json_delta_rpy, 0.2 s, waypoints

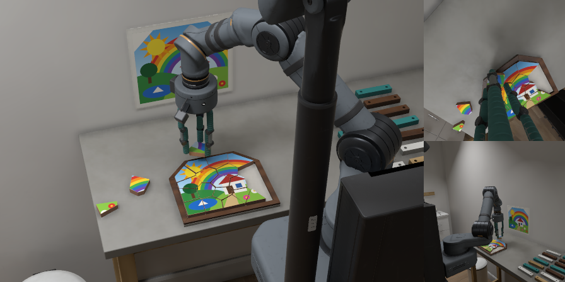R 534 199 846, 2 0 -100, 9 -100 0, 47. Base. Camera -728 487 1947, 74 -19 -64, -27 -96 -2

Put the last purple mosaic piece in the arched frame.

{"arm": {"position": {"x": -48.9, "y": -42.8, "z": -1.2}, "rotation": {"roll": -0.4, "pitch": 0.9, "yaw": 15.9}, "grip": 0.29}, "base": {"forward": -0.5, "left": -0.1, "turn_left": 0.0}}
